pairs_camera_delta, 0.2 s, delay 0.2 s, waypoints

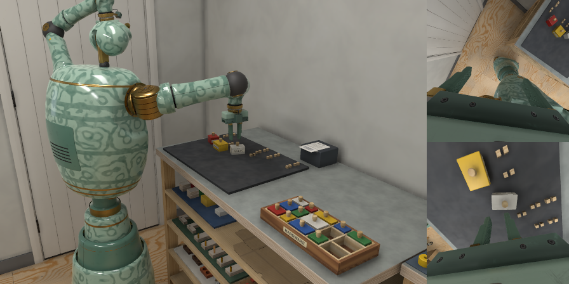R 98 -23 1744, 2 94 33, 92 -15 36, 29. L -457 -424 1735, 7 91 41, 78 21 -59, 110. Base. Camera 680, -1 -94 -34

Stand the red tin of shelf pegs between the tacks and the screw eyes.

R: position x=-55 y=-35 z=+94 rotation rx=+0.9 ry=+1.6 rz=+0.6 | L: position x=+0 y=+0 z=+0 rotation rx=-0.1 ry=+0.0 rz=+0.0 | base forward=+0 left=+0 turn_left=+0.0
